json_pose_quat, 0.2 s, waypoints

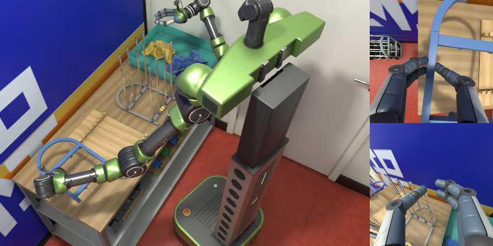R 693 -151 1283, 69 68 -24, 70 -71 0, 17, tips 0 -18 146, 12 16 147, -12 16 147. L 455 692 973, 43 3 -90, 20 -98 6, 9, tips 0 12 144, 12 -13 146, -12 -14 146. Base. Camera -480 871 2496, 41 -44 -80, -70 -71 3
{"right": {"position": [0.693, -0.151, 1.283], "rotation": [0.232, -0.729, -0.299, -0.570], "gripper": 0.017, "thumb": [0.000, -0.018, 0.146], "index": [0.012, 0.016, 0.147], "middle": [-0.012, 0.016, 0.147]}, "left": {"position": [0.455, 0.692, 0.973], "rotation": [0.009, 0.970, 0.105, 0.219], "gripper": 0.009, "thumb": [0.000, 0.012, 0.144], "index": [0.012, -0.013, 0.146], "middle": [-0.012, -0.014, 0.146]}, "base": [0.000, 0.000, 0.000]}

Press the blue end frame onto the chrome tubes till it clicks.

{"right": {"position": [0.693, -0.150, 1.308], "rotation": [0.232, -0.730, -0.298, -0.569], "index": [0.012, 0.017, 0.147], "middle": [-0.012, 0.017, 0.147]}, "left": {"position": [0.455, 0.691, 0.999], "rotation": [0.011, 0.970, 0.105, 0.219], "gripper": 0.000, "thumb": [0.000, -0.022, 0.122], "index": [0.012, 0.017, 0.129], "middle": [-0.012, 0.017, 0.129]}}
